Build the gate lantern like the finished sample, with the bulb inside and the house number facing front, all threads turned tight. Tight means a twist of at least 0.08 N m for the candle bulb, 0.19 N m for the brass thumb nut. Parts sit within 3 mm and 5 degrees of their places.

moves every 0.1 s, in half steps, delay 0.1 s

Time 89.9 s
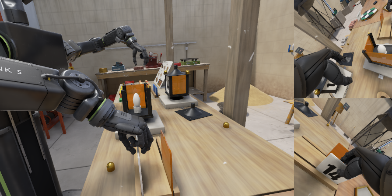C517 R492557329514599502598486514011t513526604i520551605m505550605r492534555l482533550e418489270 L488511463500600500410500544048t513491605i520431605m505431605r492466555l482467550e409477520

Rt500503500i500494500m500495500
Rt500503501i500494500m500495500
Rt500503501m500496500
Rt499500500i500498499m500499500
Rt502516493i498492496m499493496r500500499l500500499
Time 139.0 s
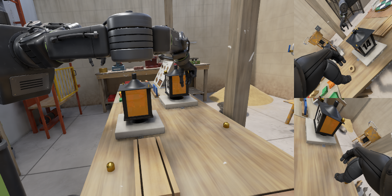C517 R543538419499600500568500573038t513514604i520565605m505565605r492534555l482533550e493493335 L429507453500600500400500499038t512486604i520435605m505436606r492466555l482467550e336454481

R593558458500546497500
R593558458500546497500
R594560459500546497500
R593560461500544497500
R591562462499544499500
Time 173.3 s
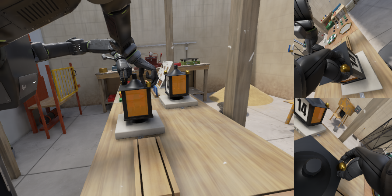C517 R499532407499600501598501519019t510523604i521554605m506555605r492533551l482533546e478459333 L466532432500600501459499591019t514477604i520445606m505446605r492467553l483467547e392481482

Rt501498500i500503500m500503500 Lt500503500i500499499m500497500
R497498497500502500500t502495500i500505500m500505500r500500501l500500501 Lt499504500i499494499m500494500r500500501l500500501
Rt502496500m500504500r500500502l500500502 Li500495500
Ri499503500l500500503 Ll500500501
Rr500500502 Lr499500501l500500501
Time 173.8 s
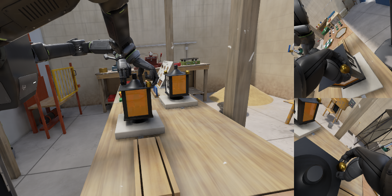C517 R498531407500600500600500506027t511519604i521559605m506560605r492533552l482533547e477458335 L466531432500600500471500596028t514481604i520441605m505441605r492467554l483467549e393482482

Lt499500500
Rr500500501l500500501
R500498497r500500501 L500498497
hold
Rr500501501
hold
R499500496
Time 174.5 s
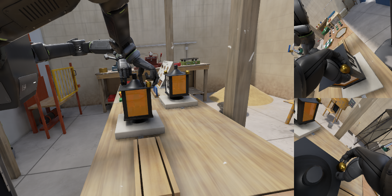C517 R498531407500600500600500505031t512518604i520561605m506561605r492534555l482533550e477458335 L466531432500600500471500596031t513482604i520439605m505439605r491467555l482467550e393482482

hold
R500500497500494500500 L497500497500496500500
R499498499500470500500 L497500497500472500500
R499498499500442500500e512502455 L499498499500442500500
R497498497500412500500 L500498497501410499500
R499498496500394500500 L499498496501392499500
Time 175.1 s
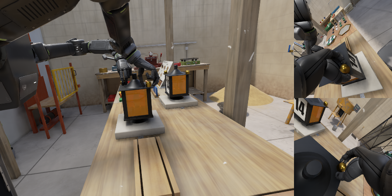C517 R499532408500600500598501521031t512518604i520561605m506561605r492534555l482533550e478458331 L466532432500600500456500590031t513482604i520439605m505439605r491467555l482467550e390481483

R499498496503384500500e518526418 L497498494500384500500
R499500496503382500500 L497498494497384500500e492466494
R501500496503382500500 L500498497499382499500
R501498499503382500500e526580458 L501498499500382497500i499500500
R503498500503382500500t500503500i500496500m500496500 L503498500500380497500t500497500i500504500m501503500
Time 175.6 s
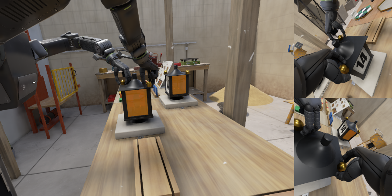C517 R498532407499600499555501584031t512518604i520561605m506561605r492534555l482533550e482463316 L466532432499600500406499534031t513482604i520439605m505439605r491467555l482467550e385472483

R501500499503376500500t500504500i500495500m500495500 L503498497500374497500t500496500m501504500e581464455
R499500499503374503500t500504500i500495500m500495500 L501498496501374499500i500504500m500504500e595424425
R497498497503386503500t500504500i500495500m500495500 L499498499501386499500t500496500i500505500m500505500e588408410
R496498499504418501500t500504500i500495500m500495500 L499496501503418500500m500504500e562410412
R494498500503480500500i500499500m499500500 L497496503503480500500t500497500i500504500m500505500e516442454
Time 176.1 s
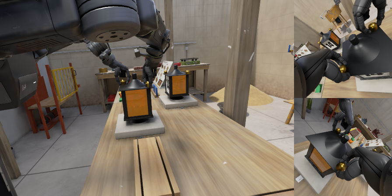C517 R499532407500600499458501591022t512522604i520557606m506556605r492534555l482533550e486483318 L466532431500600499422499438023t513478604i520444605m505443605r491467555l482467550e401461471

R496498499500542500500t501500500i500498499m500498499 L496496501503540500500t500501500i500505500m500499500
R497498497499592499500t501507498i499495498m500496498r500500499 L496498499500590500500e437526555
R497498500500616500500t501512496i499492498m500492497r500500497l501500498 L497498500500616500500t499498500i500501500m500502500
R497498500501622499500t501515495i498490497m500491496 L496500501500624500500t500491498i499503498m500506498e419564572
R496498499503620500500m500492497e479410501 L496500501500622500500t501485496i498506497m500509497r500500498l500500498
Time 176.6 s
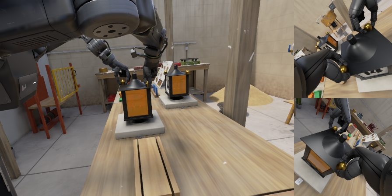C517 R499532407500600499487501599018t512524604i520555605m505555605r492534554l482533549e486479314 L466532431499600499407499463021t513479604i521448606m505444605r491467555l482467550e395457473

R496498499503616500500t503515496r500500498l500500498e484440518 L499500501499618499500t501484495i498508497m499509497l501500498
R496498499503614500500r500500498 L501498501499614496500r500500497e471558531
R499498499501616499500r500500498l500500498 L501498501499614496500l501500498e491590531
R497498500500622500500 L501498501497620497500t498486496m500507497r500500498
R499498501500620500500t504514496m499492497r500500498l501501498e480472592 L500498503496620499500r500500498l500500498
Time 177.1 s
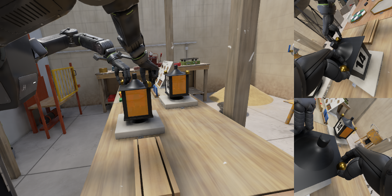C517 R498532407499600500570501572017t511525604i520555605m506554605r492534551l482533546e482465318 L466532431499600501414499550016t515476604i520448605m504447605r491467552l483467547e385470482

R499498499499608499500e473468596 L501498501496610499500
R499498499499568499500t502508498i500495499m500496499l500500499e472466572 L501496499496570499500t498492498i499504499m500504499
R499498499499506499500t500501500i500499500m501500500r500500501l500499501 L501498499497508497500t500499500i500501500m500501500r500500501l500500501
R499498499499448499500t499500500i500501500m501502500 L501498499499448499500t500501500i500499500m500499500
R497498497500406500500t500499500i500502500m500502500e517510431 L501498499500404500500t499502500i500499500m500499500
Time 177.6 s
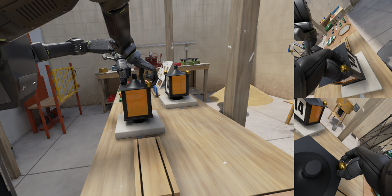C517 R499532407499600500599500517018t511524604i520555605m505554605r492534549l482533545e478458332 L466532432500600500460500592017t516476604i520447605m505446605r492467551l482467546e391480482

R497498497500386500500t500499500i500503500m500502500 L500498497500384500500t499502500i500498500m500498500
R497498497500380500500t500498500i500503500m500502500 L497498497500380500500t500502500i499498500m500498500
R500500497503380500500t500495500i500504500m500505500r500500502l500500501 L497498497499382499500t499505500i499494500m500494500r500500501l501500501e502468490
R500498500503382500500t501496500m500505500r499500503 L500498497499382499500t498505500i499493500r500500502
R501498501503382500500t501502500i500499500m499500500r499500505l500500504e530608462 L503498500499382496500t497498500i500498500m500501500r500499504l500500503
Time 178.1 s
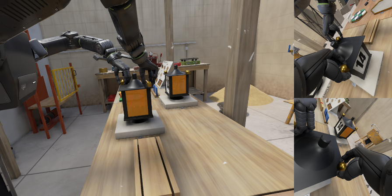C517 R498532407499600498555502584025t511521604i520559605m506559605r492534551l482533546e481463317 L466532432499600501406499534024t515480604i520444605m505443605r492467552l482467547e385470482

R503498500503378500500t501506500i500495500m500495500 L503498500500376497500t498494500i501504500m500505500r500499503
R503500494503374503500m500495500 L503498497499372499500i501505500e590450441
R499500496503380503500t501500500i500495500m500495500 L501498496500380500500t500495500i500505500m500505500e593422418
R496498499504396504500t500499500i500495500m500495500 L500498500503396500500t501500500i500505500e581410405
R494498500503448503500i500499500m500495500 L496498501503448500500t500501500i500505500m501500500e541426430
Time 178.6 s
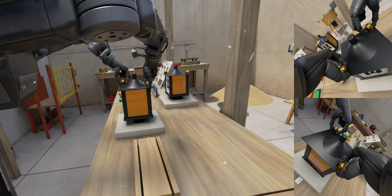C517 R499532407500600499466501594020t513523605i520557606m505556605r491534556l482533550e486484316 L466532431500600498417499444020t513478605i520445605m505445605r492466555l482467550e399462473

R496498499501512501500t500505499i499496499m500498499 L496498501503510500500i500506500
R494500497499570499500t501512497i499494498m500496498r500500498l500500498 L496498499500570500500i500506500
R496500496499608499500t501517495i499491497m500494496 L496498499500606500500t500493499i499502499m500503499e425544569
R496498499500624500500t502516495m500492496r500500497l501500498 L496498499500624500500t501487497i499505498m499506498r500500498l500500498
R496498499503626500500t504515495i498491497l501501498 L497500500501626499500t501482495i498509496m499509497l501500498e424570568
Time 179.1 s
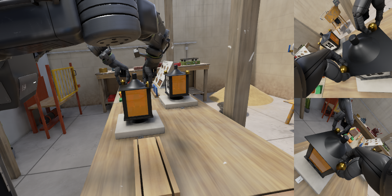C517 R499532407500600499477501597017t511525604i521555605m505554605r491534554l482533548e486483314 L466531431499600499411499454019t513478605i521449606m506445605r492466556l482467550e397456471

R496498499503622500500m499492497r500500498 L499500501500624497500t501484495r500500497
R496498499503618500500r500500498l500500498 L499500501499618499500i498511496m500510497l501499498
R497498500501616499500t505515496r500500498l500500498 L500498503499616499500r500500498e481568529
R497498500501620499500e486464572 L501498501497618497500t500484495r500500498l500500498
R497498500500622497500r500500498l500501498 L500498503497622497500
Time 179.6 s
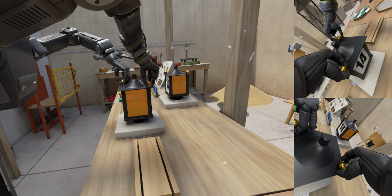C517 R498532407499600499557501582016t511526604i520555605m505554605r492534551l482533546e483467316 L466532431498600501407498536016t514476604i520449606m505446605r492466553l483467547e386468481

R497498500500614497500e476466593 L501498501496614496500t498483495m499508497r500500498l500500498
R497498500500590497500t503511497i499493498m500494498e467458587 L501498501494592497500t498487497i498507498m499506498
R499498499500532497500t501504499i500498499m500498499r500500501l500499500 L501498501496532499500t499496499i499502499m500502499r500499500l500499500
R499498499500472497500t500499500i500501500m500501500l500499501e496484484 L503498500499470499500t500501500i500499500m501499500r500500501l500500501
R499498499500420500500i500502500m500501500 L503498500501418499500m501499500
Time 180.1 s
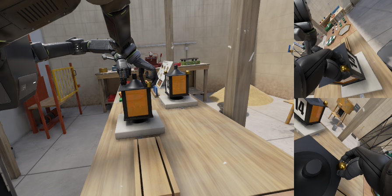C517 R498532407499600500599501515017t511525604i520555605m505554605r492533549l482534544e478459332 L466532432500600500462500592017t515477605i520448606m505447606r492466550l482467545e391480482

R500498497500390500500t500498500i500502500m500502500e517514420 L501498499501390499500t499502500i500499500m500498500
R499498499503380500500t500498500i500502500m500502500 L499498499500382500500t500502500i500498500m500498500
R497498497503380500500t500494500i500504500m500505500r500500501l500500501 L497500497497382500500t500505500i500493500m500494500r500500501l500500501e493462493
R500498497503382500500t501495500r500500502l500500502 L499500499497382500500t499505499i499491499m500494499r500500502l500501502
R500498500503384500500m501503500l500500503e525580459 L501498499497382497500t498503500i499491499m499495500r500500503
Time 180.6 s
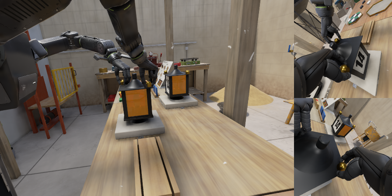C517 R498532407499600499561501580024t511521604i520559605m505558605r492533551l482533545e481462317 L466532432499600501409499541024t515480605i521445606m506443606r492466551l482467546e385470482

R503498500503382500500t501506500i499496500m501495500r500500504l501500504 L503498500500378497500t498493500i499504500m499504500r500500504l500500503
R501500499503376500500t501506500m501495500 L503498497501374499500t499494500i500504500m499504500e583466453
R500500497504374501500m500495500 L500498497501374499500t500494500m500505500e593434427
R497498497504386501500t500499500i500496500m500495500 L500498497501388499500t500499500i500505500m500505500e588414410
R496498499504412501500i501500500m500495500 L499496501503412500500e567422414
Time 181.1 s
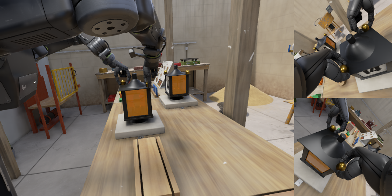C517 R499532407500600499473501596021t513523604i520557605m506556605r492533555l482533550e486481315 L466532431500600498413499450023t513478605i520443605m505443605r492466556l482467550e397464475

R494498500503448500500t500504499i500498499m500498499 L499498501503448500500m500499500
Rt501511497i499495498m500496497r500501498l500500498 L496498499i500505500m500499500
Rt501517495i499493498m500494496r500500497 Li500505500
Rm500493497 Lt501497500i500501500m500501500
Rr500500498l501500498 Lt501492498i499503498m500504498r500500499
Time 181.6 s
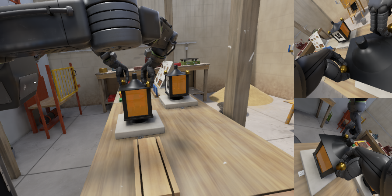C517 R499532407499600501437499578018t512524604i520555605m505554605r492534554l482533548e486486323 L466532432501600499439500421020t512479605i520448606m505444606r492466556l482467550e406454464

Rt502514496i499494499r500500498 Lt501489497i499504498m500505498r500500497l501500498
Rr500500498l501500498 Lt501491497
Rr500500498l500500498 L496498501t501491498i499505499m500505499
Lt501489497i499506498m500506498r500500498l500500498
Rr500500498l500500498 Lr500500498
Lt501487497i499506498m499506498r500500498l500500498
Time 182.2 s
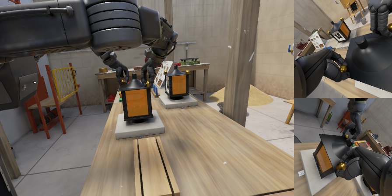C517 R499532407499600501437499578017t512525604i520555605m505554605r492533550l482533545e486486322 L466532432500600500439500421018t513477604i520448605m506445605r492466553l482467547e406454464

Lt501485496i499507498m499507498r500500498l500499498
Lt501484495m499507497r500500498
R496498499499502499500r500501499l500501499 L494498500500502500500r500500498l500499498
R496498499499524499500 L494498500500522500500r500499498e484490504
R496498499499554499500 L496498501500552500500i498508497l500499498
R496498499499588499500 L497498500500586500500
R496498499499614499500i499493498r499501499l500501500 L497498500500612500500e421552579
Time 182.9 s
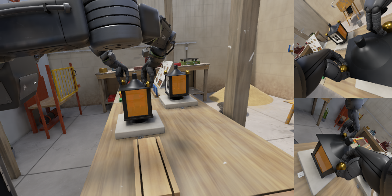C517 R499532407499600500448500585017t511525604i520555605m505554605r492534548l482534543e486485320 L466532432500600500429500429016t514476604i521448605m505445605r492466548l482465544e403453465

R496498499500624500500 L496498501501624499500t499485495r499499499
R496498499503622500500 L496498501500624497500e422564566
R496498499503618500500e480420514 L496498501499620499500
R496498499501614499500t504514496r500501500e485450531 L497498503499616499500t498486495r500499499e461548532
R497498500501614499500 L500498503499614496500e485574528
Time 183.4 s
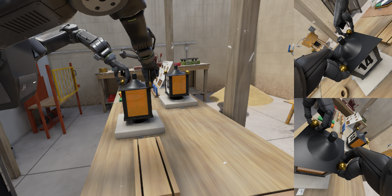C517 R499532407499600499534501594017t511525604i521555605m505554605r491535547l482535543e483469313 L466532432498600500401498511016t514475604i520448605m505445605r491465547l482465543e387463479

R497498500500620497500 L500498503499618496500t497487496i498507498m500508497e505596526
R497498500500622497500e483470586 L500498503497622497500t497486496i498508498
R497498500500612497500e476468593 L501498501496614499500
R497498500500590497500t503510497i498494498m499495498e470464584 L500498500496592499500t497489497i499506498m500506498
R499498501500532497500t501504499i499498499m500498499 L501498499497532497500t499496499i500502499m500502499
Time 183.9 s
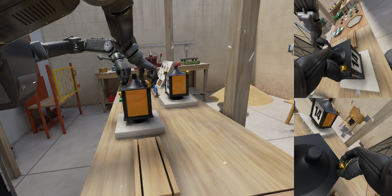C517 R498532407498600500595502532017t512525604i521556605m505554605r491536547l482535543e480462327 L466532432499600501446499584016t514475604i520447605m505445605r492464547l482465543e389479483

R499498499500470497500t500499500i500501500m500501500e496486487 L501498499499472499500t500501500i500499500m500499500
R499498499501418499500t500499500i501502500m501502500 L501498499501418499500t500501500i500499500m500499500
R499498499501390499500t500499500i501502500m501502500 L501498499500390500500t500502500i500498500m500499500
R499498499503380500500t500498500i500503500m500502500e518524418 L499498499500380500500t500502500i500498500m500498500
R500498497503380500500t500496500i500504500m500504500 L499498499499382499500t500505500i499494500m500495500r500501501l500501501e493464493
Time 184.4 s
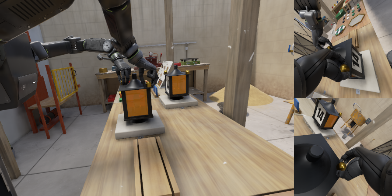C517 R498532407499600500590501543021t512523604i521557605m505557605r491536547l482535543e480460324 L466532432500600501436499577020t514477604i521446605m505443605r492464547l482465543e386476483

R500498497503382500500i500502500 L499498499499382499500t499504500i499493500
R500498500503382500500e526584458 L501498499499382496500i499493500m500498500r500501505l500502504
R500498500503380500500t501505500i499496500m500496500r500498508l501498507 L503498500500380497500t499495500i500503500m501504500r500501508l501502507
R501498499503374500500t501505500m500496500 L503498497500374497500i500504500e583464453
R500498497504376501500m500495500 L501498496500374500500i500505500m500505500e595432428
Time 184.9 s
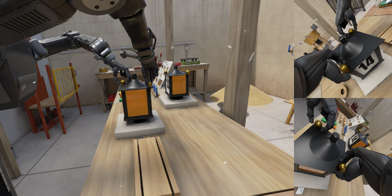C517 R498532407500600498511502599027t512520604i521559605m506560605r491535549l482534544e484473313 L466532432499600499401499487029t513481604i520439605m505440605r492466551l482467546e389470481

R497498497504388501500t500498500i500497500m500495500 L500498497503388500500i500505500m500505500e591412410
R496498499504424501500i500501500m500498500 L499496501503424500500t500501500i500505500m500504500e562416418
R496498499503486500500t500505499i500499500m500498499 L497498500503486500500i500505500m500499500e513446462
R496500499500548500500t501512497i499496499m500496498r500500498l500500498 L496498499500546500500i500505500m500499500
R496498499499596499500t501517495i499493498m499493497 L494498500500594500500t501493498i500501499m500503499
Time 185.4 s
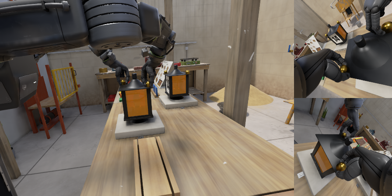C517 R499532407499600500446499584022t513522604i520557605m506556605r491534555l482533550e486485320 L466532432500600499431500428021t512479605i520447605m505445605r492466556l482468550e403455466

R497498500499618499500r500500497 L494498500500618500500t501487497i499504498m500507498r500500498l500500498e417544569
R497498500501622499500m499491497l501500498 L496498501501624499500t501482495i498507497m499509497e420556566
R497498500503618500500i499494499r500500498 L499498501501622499500t500485496i498509497r500500497l501500498
R497498500503616500500r500500498l501500498e484440521 L499500501500618497500i499510497l501500498
R497496500501614501500m500492497r500500498l500500498 L501498501500614497500t499487496i499510497m500509497r500500498e473556529
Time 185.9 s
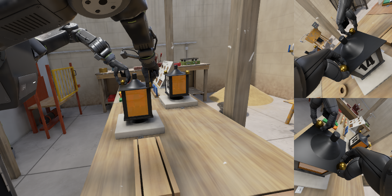C517 R499532407500600499517501599017t512525604i520555604m505555605r491534552l482533547e484470313 L466532432499600500400499492017t514475604i520446605m505445605r492466554l482468549e388462478

R500498500503618500500 L501498501499616499500r500500498l500500498e491586531
R500498500501622499500t502513496r500500498l500500498 L500498503497622497500r500500498l500500498
R500498500500618497500e480472592 L500498503496618499500
R500498500499606499500e471466594 L500498500494606497500i498508497r500500498l500499498
Rt500507498i500497499m500496499e473466565 Lt499493498i499504499m500504499r500500499l500500499
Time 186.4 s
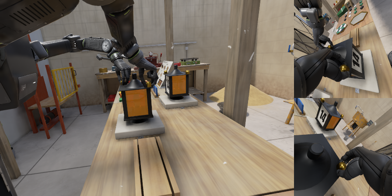C517 R498532407499600500592501540017t513525604i520555605m505555605r492534549l482533544e481462325 L466532432499600501439498579017t514475604i520447605m505446605r492466551l483468546e388477483

R499496499500502500500t500501500i500501500m500501500r500500501l500500501 L501498499499502499500t499500500i500501500m500501500r500500501l500500501
R500498497500442500500t500499500i500502500e506496458 L501498499500442500500t500501500i500499500m500499500
R499498496501402501500i500503500m500502500 L501498499501402501500t500502500i500499500m500498500
R499498496500382500500t500499500i500503500m500503500 L499498499500384500500t500502500i500498500m500498500
R497500497501378501500t499498499i500503500m500504500e518530421 L497500497499380499500t500503500i500498500m500498500
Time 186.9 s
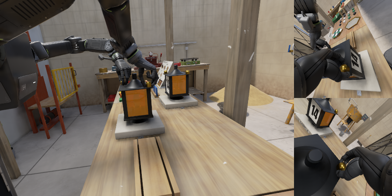C517 R498532407500600500594501535021t513523604i520556605m505556605r492533550l482533545e479459326 L466532432500600501443499582020t514477604i520445606m505444606r492466551l482467546e387476483

R499498499503380500500t500497500i500503500 L497500497499382499500t499505500i499494500m500495500r500500502l500500501e500466492
R500498500504382499500t500498500m500502500e524568450 L500498497497382497500m500495500
R501498501504382499500t500500501i500500501m500499501r500500506l500500505e532612464 L503498500500382497500t499498500i499501500m500501500r500500504l500500504
R503498500504378501500t500504500i500496500m500496500 L504498499500376497500t499494500i500505500m500505500
R503500497503372503500t500504500m500495500 L503498497501372499500e592448439
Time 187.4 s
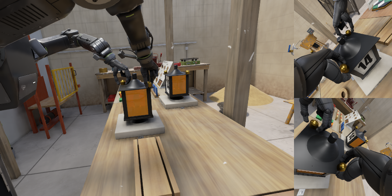C517 R498532407500600498529502596027t512520604i520560605m505560605r492533550l482533545e484471313 L465532432499600500400499505030t513482604i520439606m505439605r492466553l482467547e388468481

R500498497503380503500t500504500i500494500m500494500 L500498497501380499500t500495500i500505500m500505500e592422417
R496498499506398503500t500499500m500495500 L499498499501400499500t500501500i500505500m500505500e578412405
R496498499504454501500t500500499i499500500m500499500 L499498501503454500500t500501500i500506500m500501500e537430434
R496498499503518500500t501507498i499498499m500498498r500500499l501500499 L496498501501516501500t501495499i500502499m500503499
R496498499499576499500t501513497i499495498m500495497r500500497l501500498 L494498500500574500500t502486496i499503498m500504498r500500498l500499498e448518544
